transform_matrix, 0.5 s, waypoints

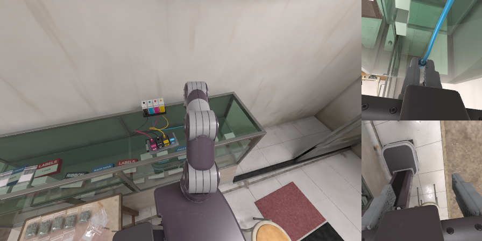R 276 -305 281, 0 0 -100, 0 -100 0, 94. L 313 629 52, 62 5 -78, -2 100 4, 11. Base. Head 74 51. Camera -38 77 787, 17 60 -78, 96 -28 0
right matrix: 1.000 0.000 -0.001 0.276 0.000 -1.000 -0.002 -0.305 -0.001 0.002 -1.000 0.281; gripper: 0.094
left matrix: -0.783 -0.024 0.621 0.313 0.007 0.999 0.047 0.629 -0.621 0.041 -0.782 0.052; gripper: 0.011
base: 0.000 0.000 0.000
head: 1.291 0.890

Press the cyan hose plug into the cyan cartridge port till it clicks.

right matrix: 1.000 0.000 -0.001 0.276 0.000 -1.000 0.001 -0.306 -0.001 -0.001 -1.000 0.281
left matrix: -0.983 0.146 0.107 0.209 0.156 0.984 0.087 0.594 -0.093 0.102 -0.990 0.104; gripper: 0.000
